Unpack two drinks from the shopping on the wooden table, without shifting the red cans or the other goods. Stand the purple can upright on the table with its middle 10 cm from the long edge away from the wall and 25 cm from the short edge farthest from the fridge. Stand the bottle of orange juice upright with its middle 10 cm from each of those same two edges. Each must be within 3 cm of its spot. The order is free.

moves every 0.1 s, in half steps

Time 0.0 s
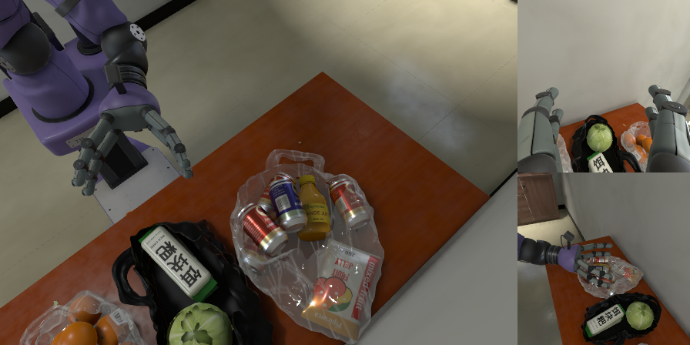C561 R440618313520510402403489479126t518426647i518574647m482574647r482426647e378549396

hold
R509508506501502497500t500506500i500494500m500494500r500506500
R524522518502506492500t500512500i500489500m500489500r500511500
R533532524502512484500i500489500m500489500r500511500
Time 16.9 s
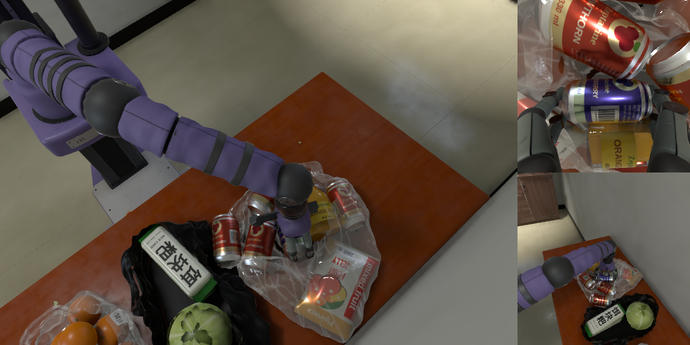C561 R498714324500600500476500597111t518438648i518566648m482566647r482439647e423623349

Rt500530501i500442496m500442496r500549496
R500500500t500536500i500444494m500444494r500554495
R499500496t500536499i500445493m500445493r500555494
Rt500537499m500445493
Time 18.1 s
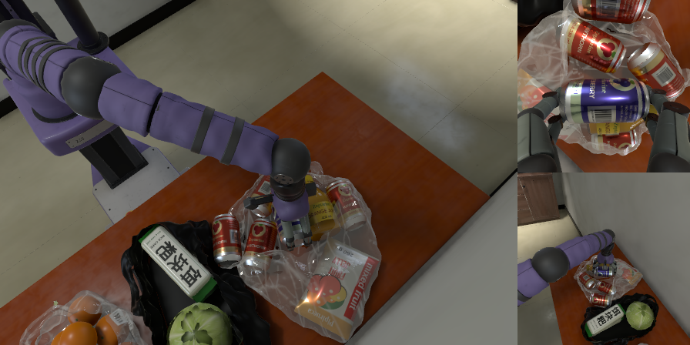C561 R496697327500600500476500597108t518438647i518562647m482562647r482438647e420611350

R498460516
Rt500536499i500446493m500446493r500554494
hold
Rt500535500i500448494m500447494r500552495
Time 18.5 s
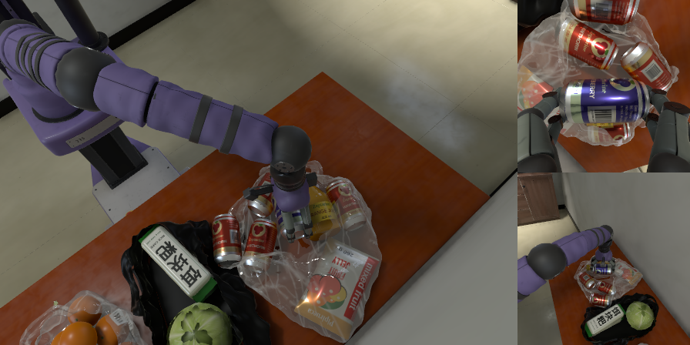C561 R497694329500600500476500597108t518438647i518562647m482562647r482438647e420608351

R497498495
R497496495t500534500i500449495m500449495r500550495
R498496497t500533500
Ri500450495m500450495
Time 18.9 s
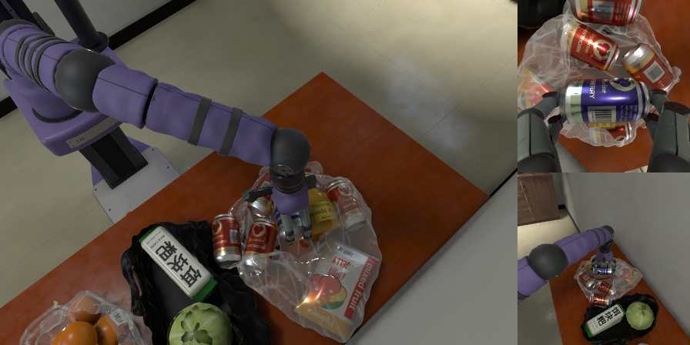C561 R496694328500600500476500597108t518438647i518562647m482562647r482438647e420608350

Rr500549496
hold
hold
R502482521499500498500
R503468541499502496500t500532500i500451496m500451496r500548496e485464503
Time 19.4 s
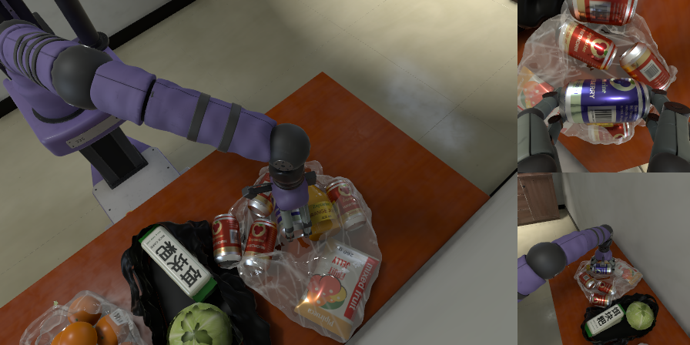C561 R497692331501600500477501597108t518438647i518562647m482562647r482438647e419606351

R505468566501504487500e473446503
R507480582502508477500
R508492595502510470500
R509500600502512467500
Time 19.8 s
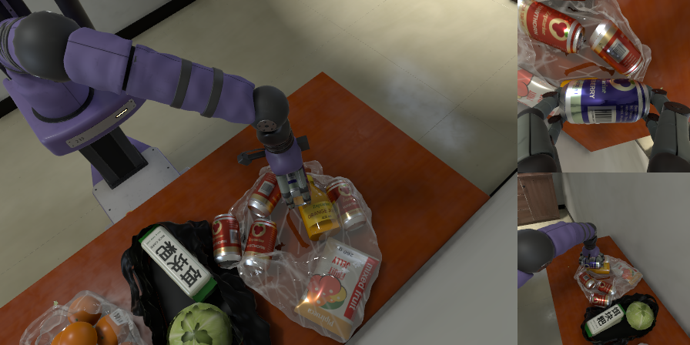C561 R499689346516599500482503598108t518438647i518562647m482562647r482438647e413592353

R508504603503512469500
R508504603503512469500
R505504602502512470500
R501502603502512474500
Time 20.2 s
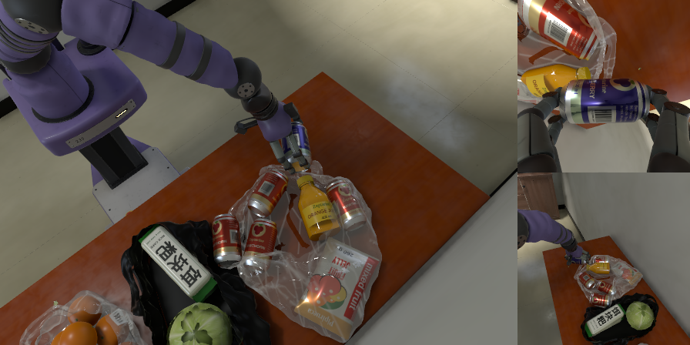C561 R501690372541591498494505600108t518438647i518562647m482562647r482438647e412580365

R493500605504512481500
R487502603506512487500
R480510600506514494500
R474524591503514501500
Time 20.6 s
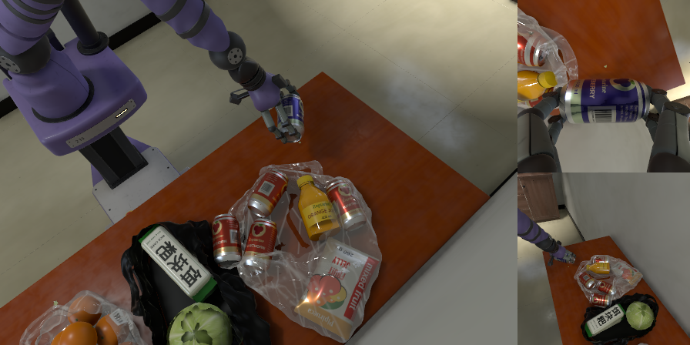C561 R498692391548588497503501600108t518438647i518562647m482562647r482438647e417572393

R473548571502512503500
R477570549502510503500
R486572526501508502500
R493560512
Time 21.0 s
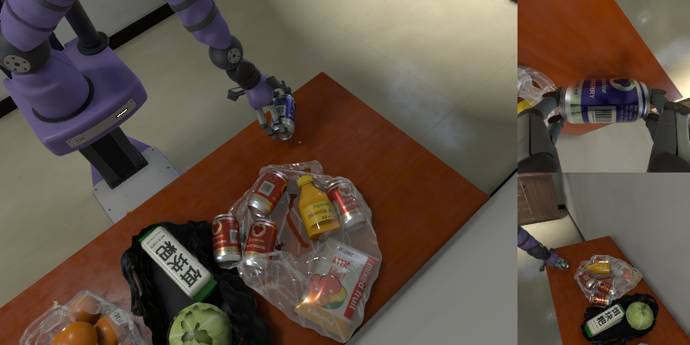C561 R494707403546588495511500599108t518438647i518562647m482562647r482438647e424578416

R497542502
R497530499
R498520501
R500514500
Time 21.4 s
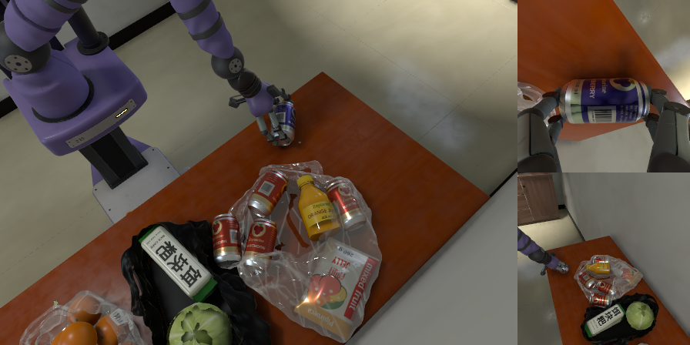C561 R494714403547588495511500599108t518438647i518562647m482562647r482438647e428584420

hold
R497502499
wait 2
Rt500516502i500475502m500475502r500524502
R498498501t501500500i500500501m500500501r500500501
R498496501t500499500i500501500m500501500r500499500
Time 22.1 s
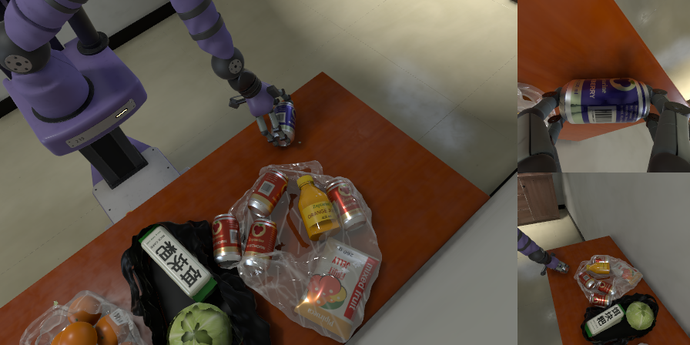C561 R494714403547588495511500599109t518437647i518563647m482563647r482438647e428585421

R500494500t500499500i500501500m500501500r500499500
R497488499t500498500i500501500m500501500r500499500
R493482500t500498500i500502500m500502500r500498500
R488470501t500491500i500509500m500509500r500491500
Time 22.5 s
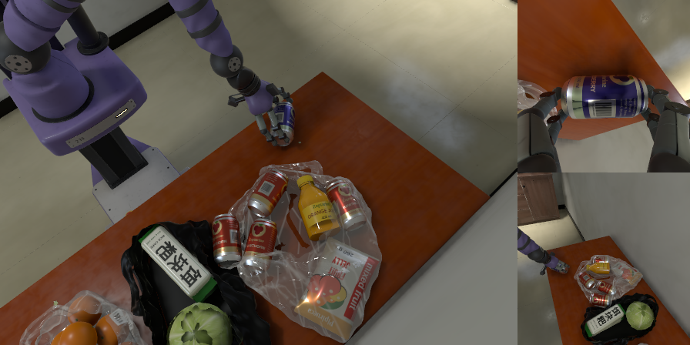C561 R493712403546588495511500599116t519434646i518566647m482566647r482435647e427583420

R487460502500502500500r500492500
R485460503499510498500i500505500m500505500
R487464506497520499500t500499500
R494478506497530499500i500499500m500499500
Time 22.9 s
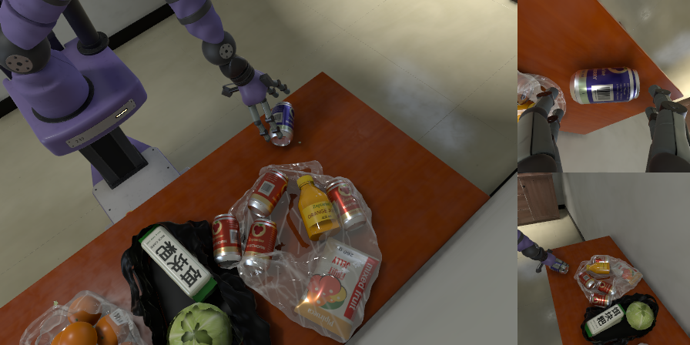C561 R490703404546588490519501598126t519426646i518574647m482574647r482427647e421576423

R499492503496536498500
R502498503494536499500
R502498506494536499500
R503498505496538498500
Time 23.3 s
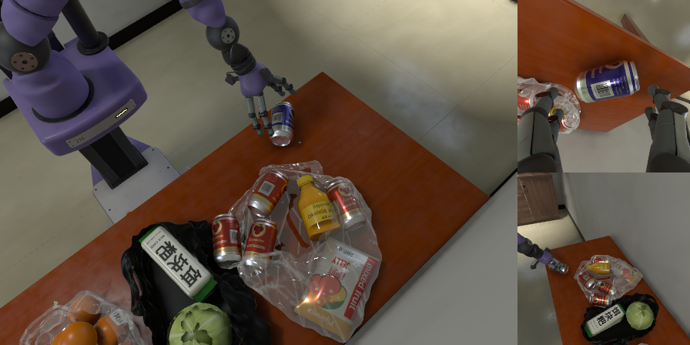C561 R490702404543587477542503591126t519427646i518573647m482573647r482427647e419579437

R503500505494536499500
R504500507494536499500
R504500507496536498500
R504500507495536496500
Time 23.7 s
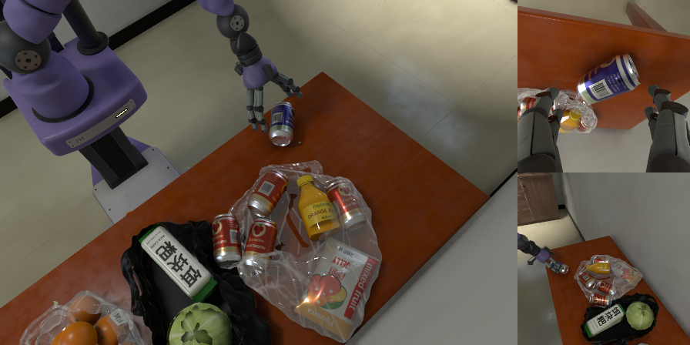C561 R491702405535586462568505573126t519427646i518573647m482573647r482427647e418585448

R506498506493538497500
R506500508494536499500
R506502508496536498500
R508502509496536498500
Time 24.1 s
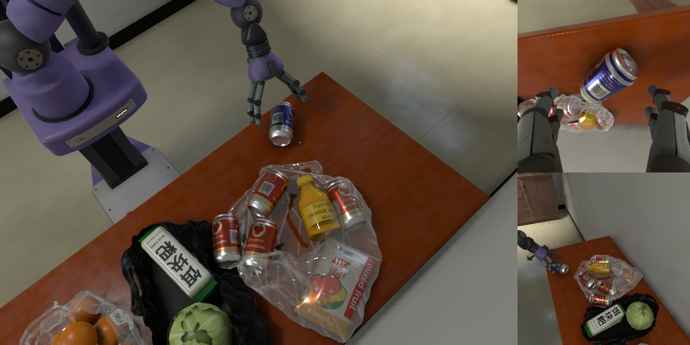C561 R491702406524583450586506551126t519427646i518573647m482573647r482427647e419593455

R509502511496536498500
R510502508495536496500
R510502508495536496500
R509500511498536497500e516542509
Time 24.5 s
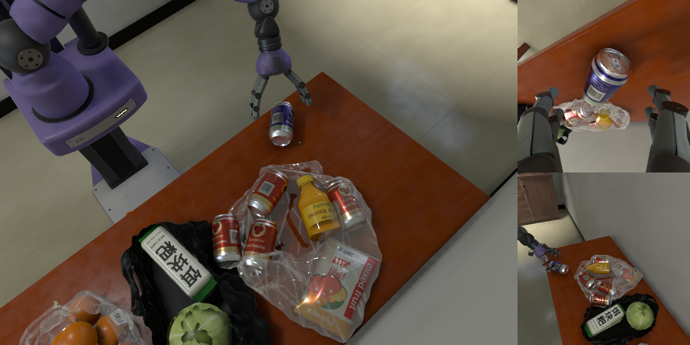C561 R493703409510581443597505525126t519427646i518573647m482573647r482427647e422602458

R509496511499536496500
R508494516503534493500
R508492516506532494500
R506498513505524497500
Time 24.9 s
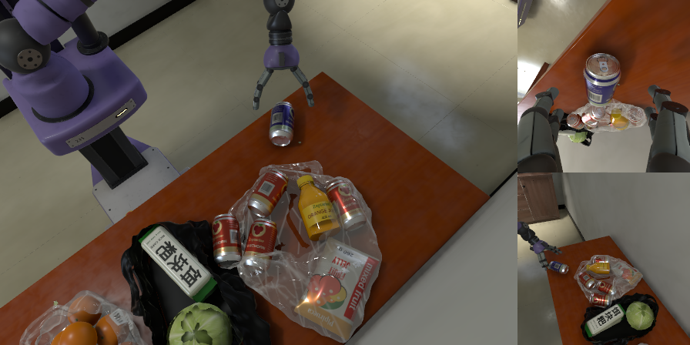C561 R495701412498582443600501498126t519427646i518573647m482573647r482427647e425608458

R502508506503518498500
R499508503
hold
hold
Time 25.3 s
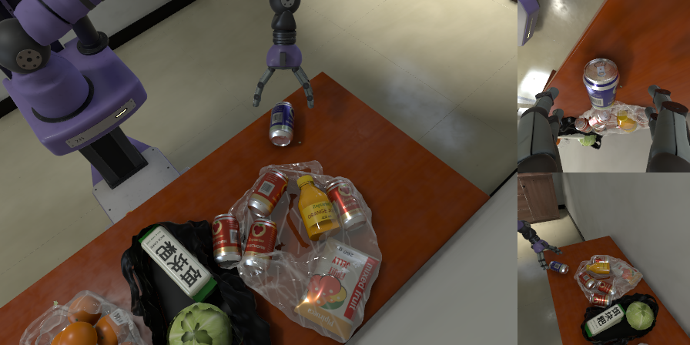C561 R495703413495583444600500490126t519427646i518573647m482573647r482427647e426610457

hold
hold
R496516493t500503500i500498500m500498500r500503500
R492532484500502500500t500509500i500492500m500492500r500508500
R492538481t500512500i500489500m500488500r500511500
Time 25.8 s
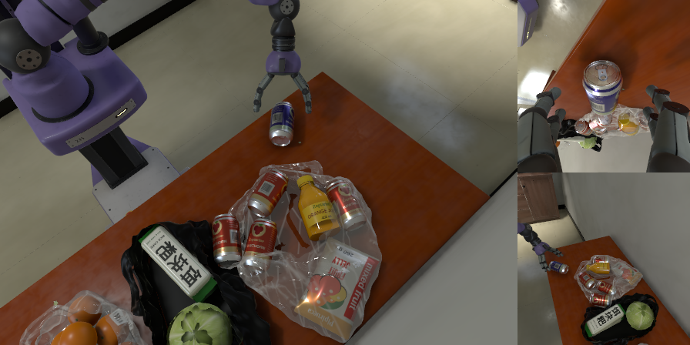C561 R494707411494583444599500489119t519432647i518568647m482568647r482432647e427612456

R494538480t500511500i500489500m500489500r500511500
R496532483t500508500i500490500m500489500r500511500
R498526487t500506500i500490500m500489500r500511500
R498520489t500504500i500490500m500489500r500511500
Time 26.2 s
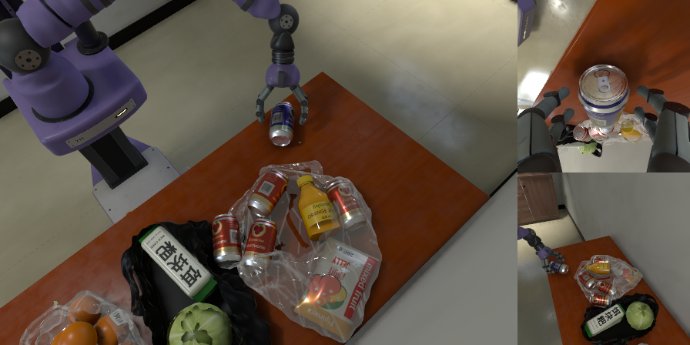C561 R493714407494583444599500489095t519443647i518555647m482554647r482446647e429615455

R499516491t500505500i500491500m500496500r500504500
Rt500506500i500497500m500496500r500504500
R499502498t500501500m500499500r500501500
R500500500t500505500i500487499m500485499r500515499
